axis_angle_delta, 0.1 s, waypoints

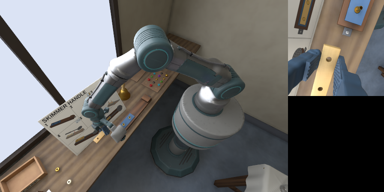R 391 463 93, -13 -1 -99, -99 -9 13, 29. Base. Camera 65 569 863, 35 -48 -81, -76 -64 5

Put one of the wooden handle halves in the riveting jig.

position: 0.0 0.1 0.0; rotation: -0.10 -0.35 -0.93 0.3; gripper: 2.1
base: 0.8 -7.6 0.0
